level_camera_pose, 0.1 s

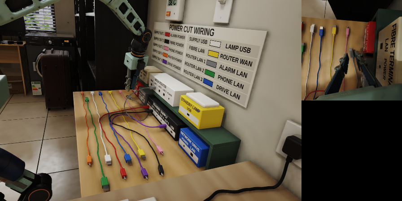R -78 316 999, -15 94 29, 76 -8 65, 24. Camera 1129, 3 36 93, 100 -8 0
R481579500485594529576492565024

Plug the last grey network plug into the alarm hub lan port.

R481583500484594529576493564024
